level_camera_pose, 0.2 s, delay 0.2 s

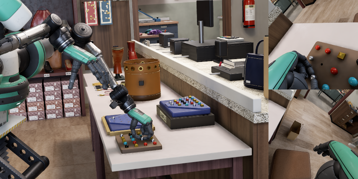R -163 260 1408, 0 100 0, 99 0 -16, 96, tips 15 -12 123, 21 106 124, 4 106 125, -13 107 122, -28 104 102. L 2 577 1784, -2 100 0, -93 -1 36, 3, tips 18 -33 106, 18 -58 108, 6 -44 73, -10 -41 65, -21 -39 59. Camera 590, -1 20 98, 100 6 0
R459565602500600500599500484096t500500500i500500500m500500500r500500500l500500500 L500644696498600500407499536003t500500500i500500500m500500500r500500500l500500500

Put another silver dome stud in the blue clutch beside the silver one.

L501643696498600500407499536000t501495499i501506498m500500495r500500496l501500497
